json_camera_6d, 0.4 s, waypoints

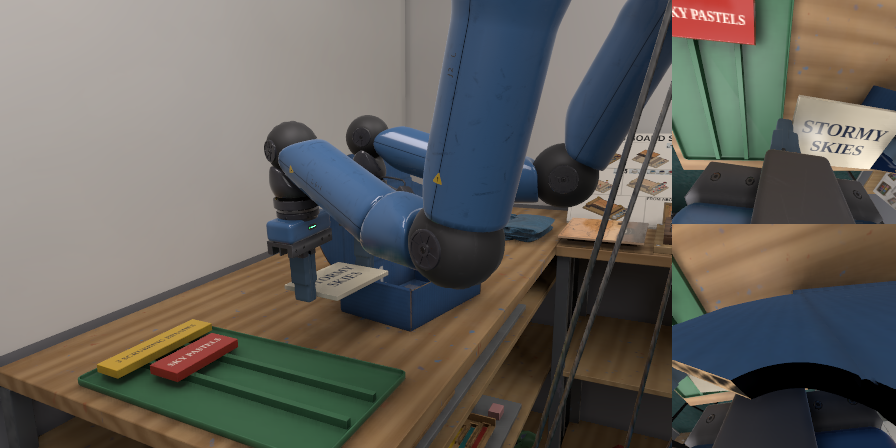R 51 72 1000, -2 99 15, 60 -11 79, 0. L -47 105 870, 7 96 27, 59 -26 77, 0. Base. Camera 394, -3 -98 -21
{"right": {"position": [0.051, 0.072, 1.000], "rotation": [-0.802, -0.104, 0.588, 0.597, -0.111, 0.794], "gripper": 0.000}, "left": {"position": [-0.047, 0.105, 0.870], "rotation": [-0.806, -0.099, 0.583, 0.587, -0.257, 0.768], "gripper": 0.000}, "base": [0.000, 0.000, 0.000]}

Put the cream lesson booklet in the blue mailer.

{"right": {"position": [0.127, 0.053, 1.083], "rotation": [-0.770, -0.112, 0.628, 0.638, -0.103, 0.763], "gripper": 0.000}, "left": {"position": [0.027, 0.082, 0.963], "rotation": [-0.769, -0.112, 0.630, 0.634, -0.265, 0.726], "gripper": 0.000}, "base": [0.000, 0.000, 0.000]}
